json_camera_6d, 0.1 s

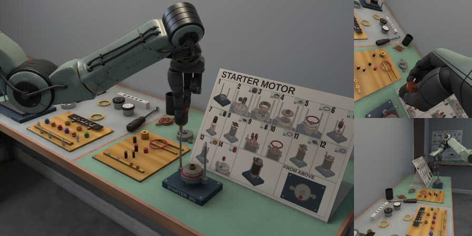R 10 -29 935, 0 90 43, 14 -43 89, 24, tips 20 34 148, 31 77 149, 8 78 150, -13 52 68. Base. Camera 580, -1 -91 -42
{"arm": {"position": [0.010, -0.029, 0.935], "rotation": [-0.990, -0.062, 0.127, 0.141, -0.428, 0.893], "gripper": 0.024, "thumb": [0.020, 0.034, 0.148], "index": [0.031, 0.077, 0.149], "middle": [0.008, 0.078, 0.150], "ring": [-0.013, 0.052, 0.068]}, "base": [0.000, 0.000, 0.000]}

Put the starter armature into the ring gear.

{"arm": {"position": [0.029, -0.008, 0.899], "rotation": [-0.983, -0.071, 0.170, 0.184, -0.419, 0.889], "gripper": 0.009, "thumb": [0.021, 0.052, 0.144], "index": [0.030, 0.069, 0.147], "middle": [0.008, 0.068, 0.147], "ring": [-0.013, 0.052, 0.068]}, "base": [0.000, 0.000, -0.001]}
